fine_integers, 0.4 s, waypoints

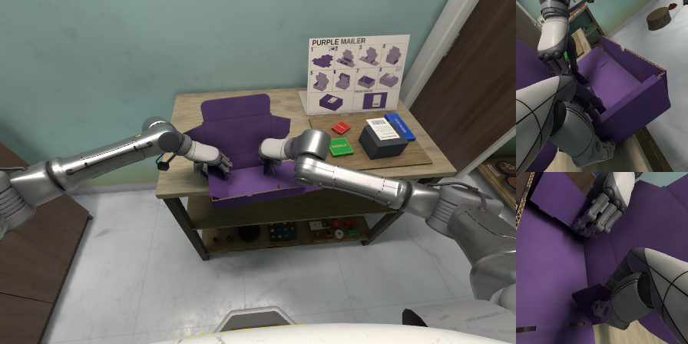R 632 -89 866, 34 0 -94, 43 89 15, 0, tips 18 45 132, 18 57 135, 7 49 68, -11 47 60. L 592 101 859, 0 -3 -100, -4 100 -3, 44, tips 15 -29 133, 25 -90 135, 6 -90 135, -11 -86 131. Base. Head -5 52. Camera 130 -7 1476, 60 -6 -79, -9 -100 0
63191,-8896,86611,6559,27186,1099,0,1777,4467,13195,1784,5676,13518,688,4871,6803,-1089,4667,5996,59206,10093,85943,615,-31371,442,4429,1516,-2922,13293,2463,-8969,13512,624,-8971,13526,-1144,-8572,13128,0,0,0,-917,9146

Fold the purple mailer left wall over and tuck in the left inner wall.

63226,-8934,86408,6559,27197,1068,0,2278,7268,11793,2419,2650,11814,678,4834,6771,-1086,4738,5953,58528,10367,84943,958,-31314,-43,4051,1416,-3022,13293,2492,-8657,13524,628,-8802,13531,-1144,-8489,13129,-7,5,-2,-913,9145
